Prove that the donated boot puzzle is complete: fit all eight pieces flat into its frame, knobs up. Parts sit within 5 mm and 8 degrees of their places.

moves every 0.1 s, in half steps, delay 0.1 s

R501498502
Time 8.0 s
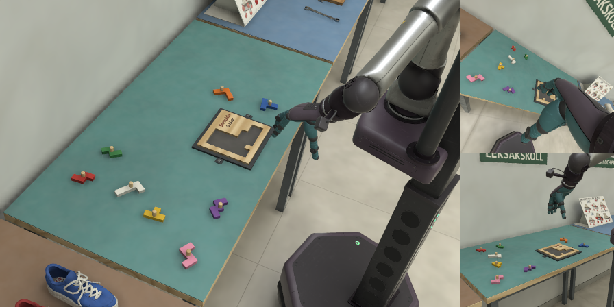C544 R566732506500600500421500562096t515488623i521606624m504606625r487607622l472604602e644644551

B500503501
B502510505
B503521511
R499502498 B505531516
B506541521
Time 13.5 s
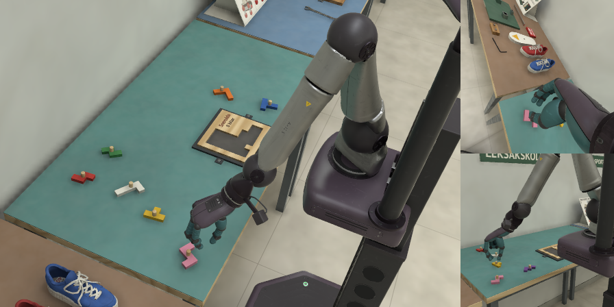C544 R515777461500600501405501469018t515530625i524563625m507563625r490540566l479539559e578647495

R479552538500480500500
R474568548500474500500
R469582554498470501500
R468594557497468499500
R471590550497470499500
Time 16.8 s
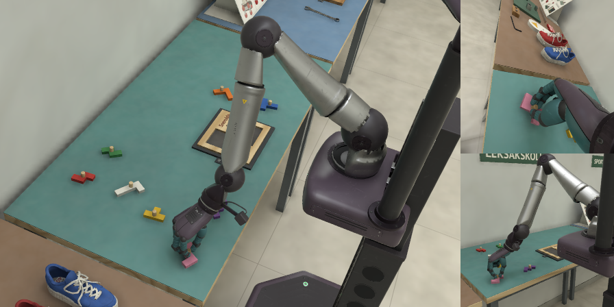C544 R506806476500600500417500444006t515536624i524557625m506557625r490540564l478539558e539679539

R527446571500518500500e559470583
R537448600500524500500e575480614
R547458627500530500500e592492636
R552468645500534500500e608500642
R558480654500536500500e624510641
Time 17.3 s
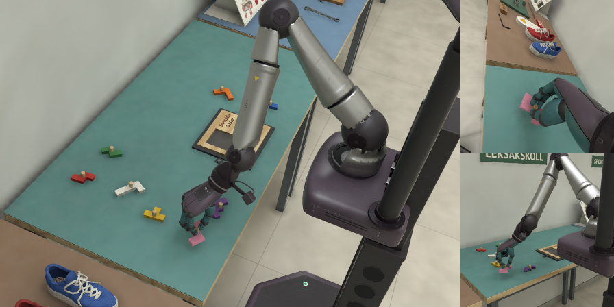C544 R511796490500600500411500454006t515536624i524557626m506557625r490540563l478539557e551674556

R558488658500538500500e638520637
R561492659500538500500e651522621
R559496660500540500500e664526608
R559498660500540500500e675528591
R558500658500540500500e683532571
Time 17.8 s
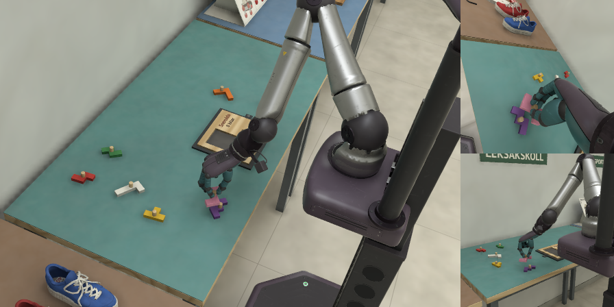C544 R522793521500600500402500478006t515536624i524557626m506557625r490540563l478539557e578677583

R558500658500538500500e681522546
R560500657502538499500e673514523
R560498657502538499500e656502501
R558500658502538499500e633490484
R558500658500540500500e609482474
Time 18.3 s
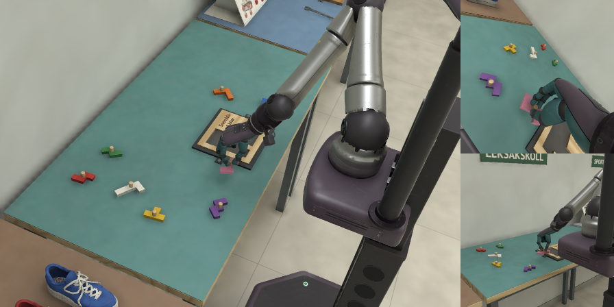C544 R533793553500600500400500504006t515536624i524557626m506557625r490540563l478539557e613681592

R558504658500538500500e587478469
R558506658500540500500e570482471
R557510656502538499500e551488476
R553512647503536501500e538494485
R548514628503532501500e526502492
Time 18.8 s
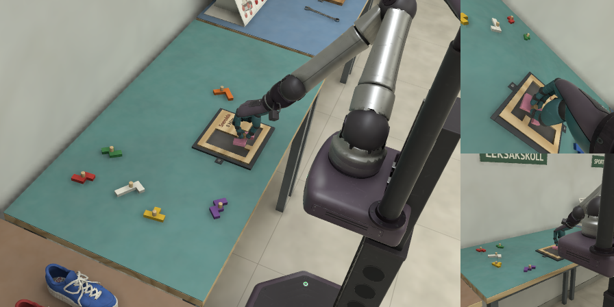C544 R545794584500600499405500531006t515536624i524557626m506557625r490540563l478539557e631678587

R538516597502524499500e519508500
R528514568500518500500e512512504
R515510538e507510503
hold
hold
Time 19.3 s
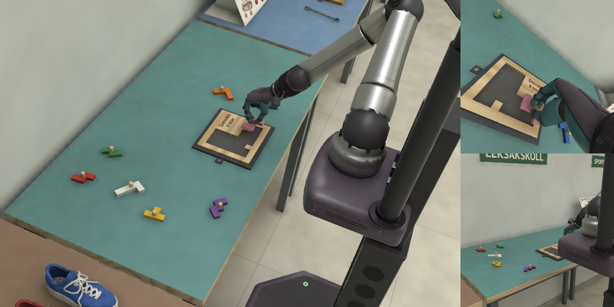C544 R552797604500600500411500546006t515536624i524557626m506557625r490540563l478539557e635679587

hold
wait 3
R497498495
hold
hold
hold
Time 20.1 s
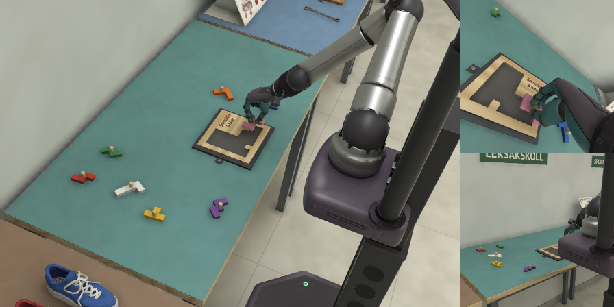C544 R552798605500600500412500547006t515536624i524557626m506557625r490540563l478539557e635679587

hold
R501500497
R501504497
R501510497497500499500
R499512498
R499514498
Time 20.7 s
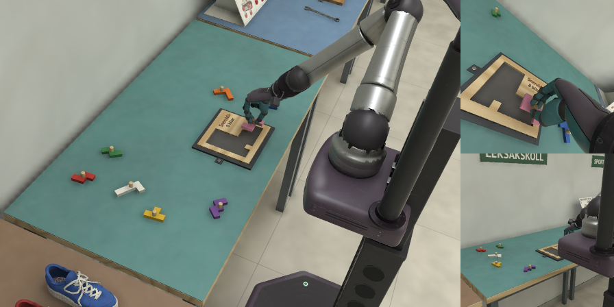C544 R552798604500600499412500547006t515536624i524557626m506557625r490540563l478539557e635680587

R499514498497500499500
R502516499
R502514499
R502514499
R502514499
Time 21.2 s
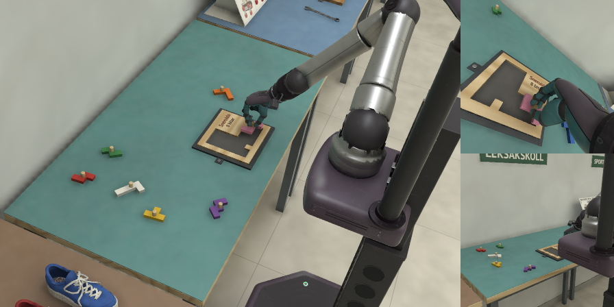C544 R551802604500600498412502547006t515536624i524557626m506557625r490540563l478539557e635683589

R502514499
R500514500
R500512500
R500510500500502500500
R500508500
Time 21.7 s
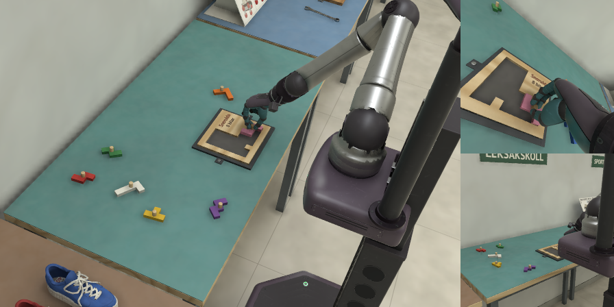C544 R552805605500600498412502547006t515536624i524557626m506557625r490540563l478539557e636686591

hold
R499504498
hold
hold
hold
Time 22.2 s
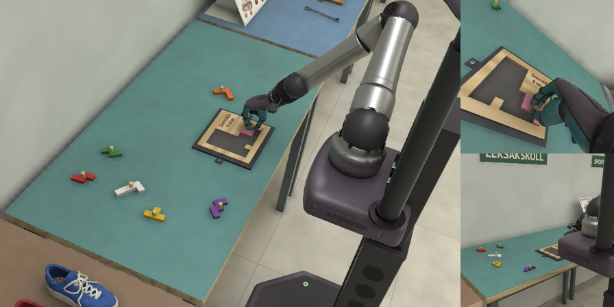C544 R551806605500600497412502548006t515536624i524557626m506557625r490540563l478539557e636688592

R502500499l501500499
Rt500501500m500500501l500500499
Rt500499500i500501500m500501500l500500501e510508501
R502496499t500497500i500503500m500503500l500500501
R501482497t500495500i500505500m500505500
R499464496t500495500i500505500m500505500
R489452483500496500500t500497500i500505500m500502500r500500501l500500501
R477452465500492500500i500502500m500501500r500500502
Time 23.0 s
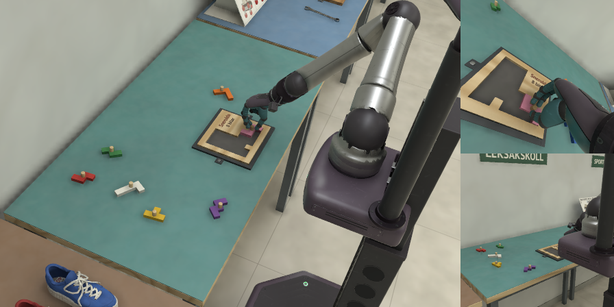C544 R552804605500600498412502548015t515532624i524561626m506562625r490540563l478539557e637687591

R456458440501484502500r500500502l501500501
R440466415501478502500r500500502l501500501
R424476395501474502500e446494512
R413486378500470500500l500500501
R407492370500468500500
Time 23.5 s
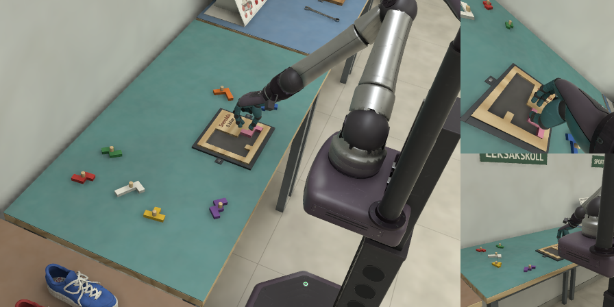C544 R543796593500600498408501538018t515531624i524563626m506563625r490540565l479539559e630680589

R404496365500468500500
R404498365501468502500e393528527
R404500365501466502500
R405500366501466502500
R404498365501466502500
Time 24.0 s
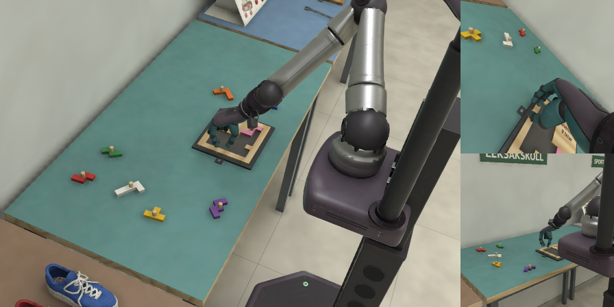C544 R524795567500600499401501517018t515531624i524563626m506563625r490540566l478539560e611684594

R404498365501466502500
R407498365501468502500e357514472
R405498366501468502500e356508458
R407500365500468500500e359506446
R405506366500466500500
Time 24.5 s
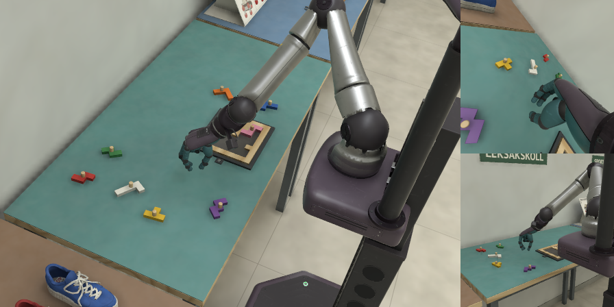C544 R505795541500600499400500494018t515531624i524563626m506563625r490540566l478539560e583687591

R408514367500466500500
R413520375501470502500
R422524388501472502500
R440528412501478502500
R458528439501484502500
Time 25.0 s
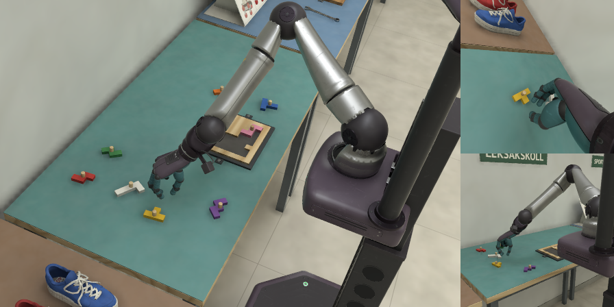C544 R486798515501600500404501472018t515531624i524563626m506563625r490540566l478539560e557691578

R477520465
hold
hold
R502500499498500501500
hold
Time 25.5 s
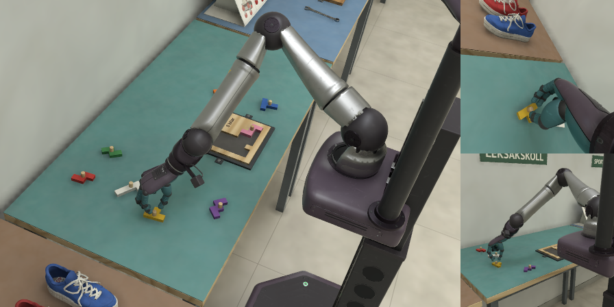C544 R480802507500600501406500466018t515531624i524563626m506563625r490540566l478539560e550695573

hold
R501504502
R501510502
R501518502
R503524501t500505500i500494500m500495500
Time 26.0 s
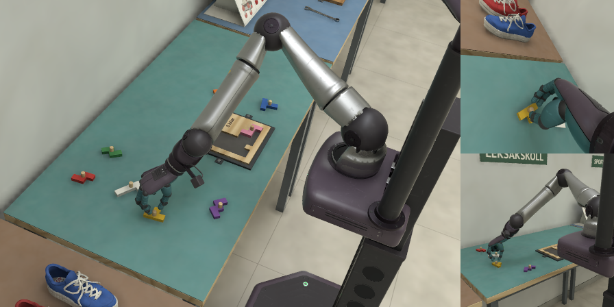C544 R480803507500600500406500466018t515531624i524563626m506563625r490540566l478539560e550697574

R503522501
R503518501t500505500i500493500m500495500
Rt500504500i500493500m500495500
Rt500504500i500493500m500495500
Rt500502499i499498499m500499499
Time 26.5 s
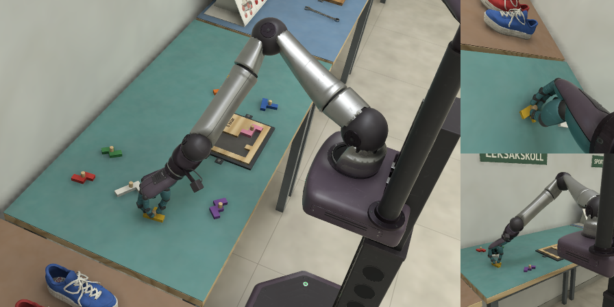C544 R480807507500600500406500466006t515536625i524556626m506557626r490540566l478539560e549701575

R503498501i499499499r500500499l501500498
R503490501i499500499r500500498
R504476502i500502499r500500497l500500498
R510458515r500501498
R521446532500502500500t501505499i500500499m500497500l500500499
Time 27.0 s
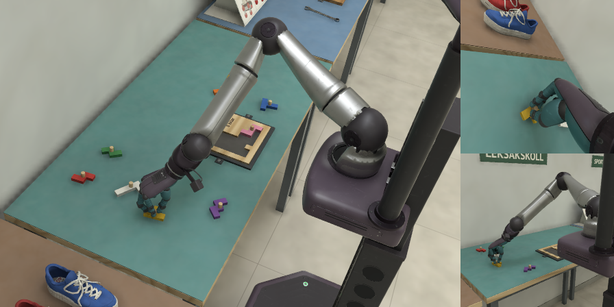C544 R480806507500600500406500466005t515535624i523553627m506557625r490540564l479539558e549700574

R535444561500504500500
R547448586500506500500
R560460609500506500500
R570468624500506500500
R575480633500506500500e600436525
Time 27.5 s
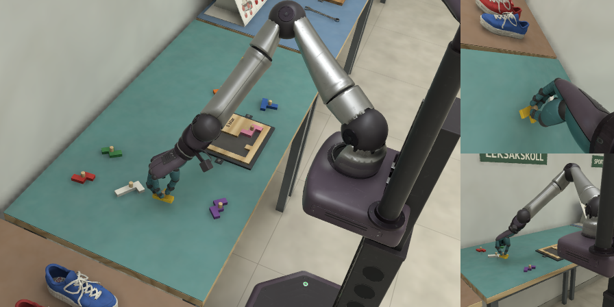C544 R486796519500600500405500468005t515536624i524554626m506557626r490541563l479539557e560687578

R577486636499506498500e596438516
R576492637499508498500e587442505
R574496635499508498500e577446497
R574500635500508500500e564448489
R574504635500508500500e552454485
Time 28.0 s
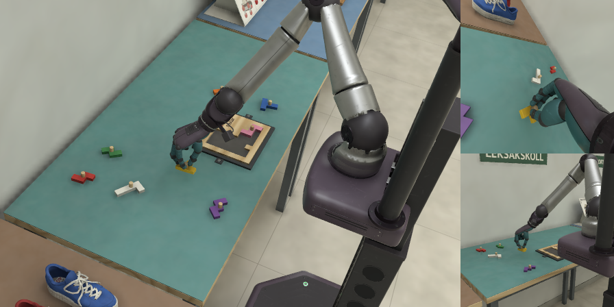C544 R501793546500600500404500473005t515536624i524554626m506557626r490541563l479539557e580676583

R576508637500508500500e542462484
R576510634e534474490
R572514625502506499500e528486496
R564514611502506499500e524496503
R548516584
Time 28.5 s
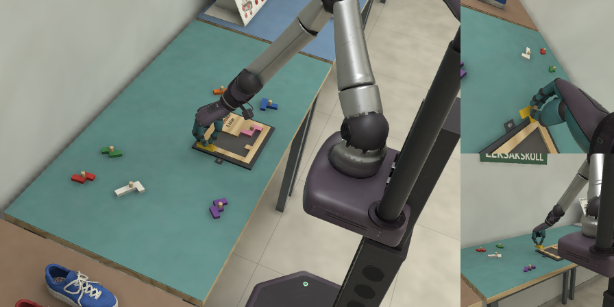C544 R515795573500600500403500477005t515536624i524554626m506557626r490541563l479539557e589669581

R534514559
R520512530500502500500
R510506515
hold
hold
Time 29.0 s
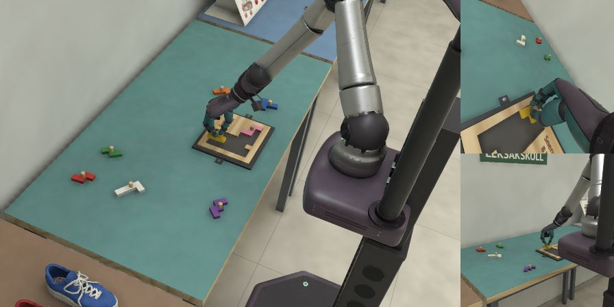C544 R522798585500600500402500479005t515536624i524554626m506557626r490541563l479539557e592670583

hold
hold
R502500496505494504500
R502504496509490506500
R504508495510488508500
R502510496508488509500
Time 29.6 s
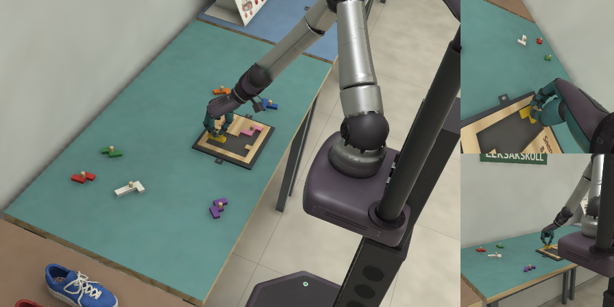C544 R522798585498600503403499477005t515536624i524554626m506557626r490541563l479539557e594671584

R502512496507492507500
R501514497506494506500
R501514497
R501514497
R502514499
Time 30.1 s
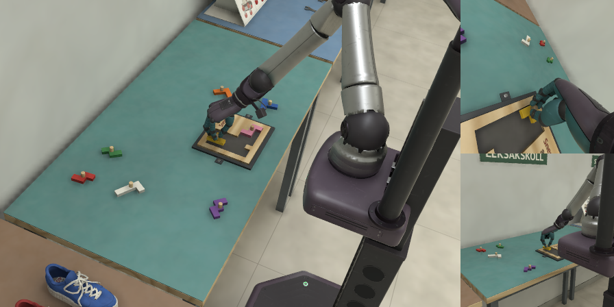C544 R522801585494600507404496472005t515536624i524554626m506557626r490541563l479539557e599677589

R502514499
R502514499
R501512497
R499510496
R499510496t499503499m500497498
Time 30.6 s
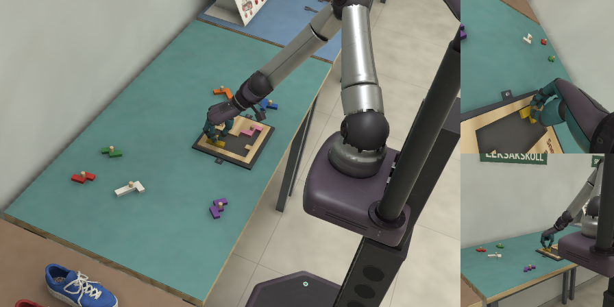C544 R522804585494600507404496472005t515536624i524554626m506557626r490541563l479539557e600680591

hold
R501506497
hold
hold
R502500499
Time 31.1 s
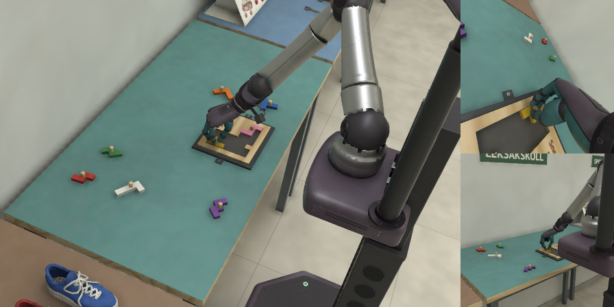C544 R521805585494600507404496472005t515535624i524554626m506557625r490541563l479539557e601682593

hold
hold
hold
R502500499t500503499m500498499
Rt500501500i500499500m500499500
Rt500499500i500501500m500501500
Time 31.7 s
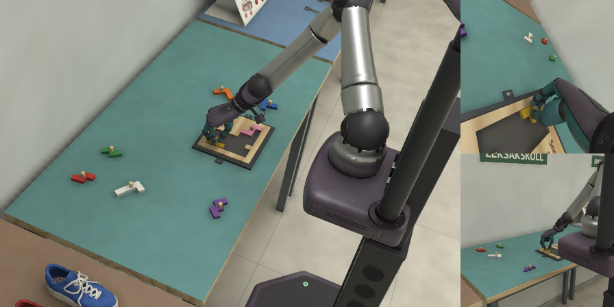C544 R521805585494600507404496472005t515536624i524554626m506557625r490541563l479539557e601683593

R502496499t500497500i500504500m500503500
R502482499t500495500i500506500m500505500
R498464497t500494500i500510500m500506500r500500502l500500501
R482452495500504500500t500498500i500506500m500504500l500500502
R462450489498510501500m500501500r500500502
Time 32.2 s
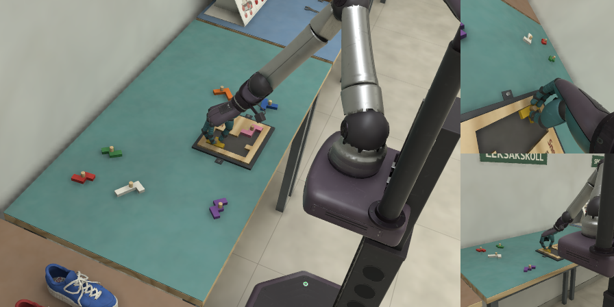C544 R522804585494600507404496472016t515531624i524560626m506562625r490541563l479539557e600680591

R430458484497520499500
R399466478496528501500r500499501
R372476472494534499500l501500501
R354484467494540499500e413532495
R344490466494542499500e400542494
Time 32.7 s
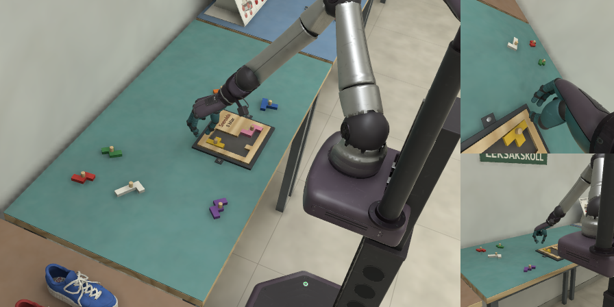C544 R507796582495600505401496485018t515530624i524564626m506563625r490540566l479539559e591676586

R340494464494544499500
R339494467496546498500
R338498465496546498500
R338504465497546499500e380566459
R341514466497544499500e378580453
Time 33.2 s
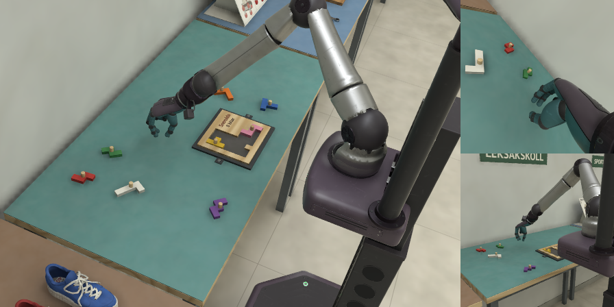C544 R476795575498600502401498515018t515530624i524564626m506563625r490540566l479539560e569683582

R352522468497542499500e385586449
R367528472497538499500
R398530479499530498500
R426528486499522498500
R460520493
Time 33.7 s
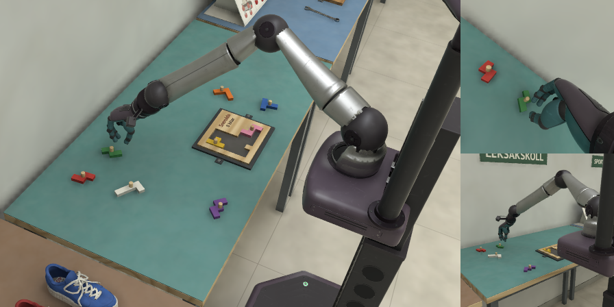C544 R447799569500600500409500541018t515530624i524564626m506563625r490540566l479539560e547699572

hold
R496504501501502502500
hold
hold
hold
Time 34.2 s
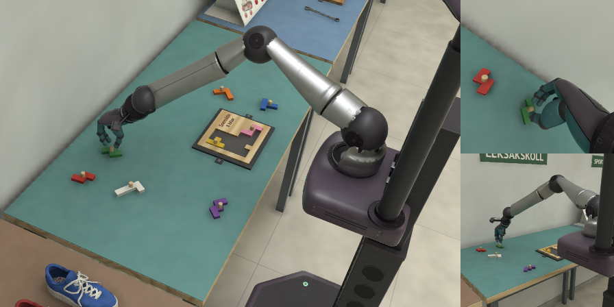C544 R441802568500600500411500546018t515530624i524564626m506563625r490540566l479539560e542704569

R502504499
R502512499
R502520499
R501526502t500505500i500493500m500495500
R503524501
